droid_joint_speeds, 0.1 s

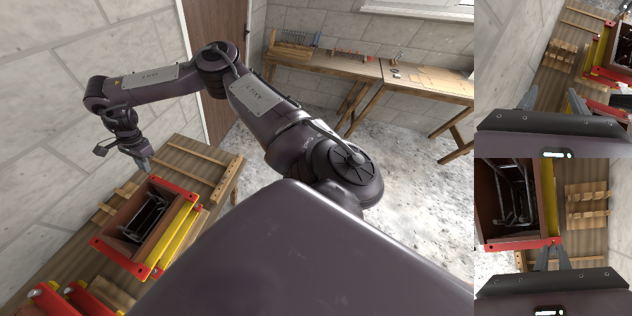R joints 99 21 -109 70 -71 22 37, 576 -86 313, -5 18 -98, 97 25 0, 17. L joints 109 54 -112 62 -69 36 45, 626 369 415, 25 -43 -87, -87 -50 0, 60. Torso joints 838. Base. Camera 105 -55 809, 38 -46 -80, -77 -64 0

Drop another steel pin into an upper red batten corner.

[-0.09, -0.01, -0.02, 0.00, 0.08, -0.10, 0.02, 1.00, 0.00, 0.00, 0.00, 0.01, 0.00, 0.00, 0.00, 0.45, 0.000, 0.000, 0.000, 0.00]
